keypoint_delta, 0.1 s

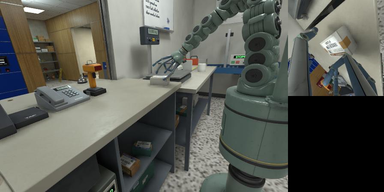R 121 173 982, -64 73 23, -34 0 -94, 129, tips 0 -101 190, -38 12 116, 32 45 192, -33 45 192, -95 -31 192. Camera 1167, -2 32 95, 100 6 0

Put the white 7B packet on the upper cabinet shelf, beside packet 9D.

R500506500499500496502500504t500500500i500500500m500501501r500500500l500500500
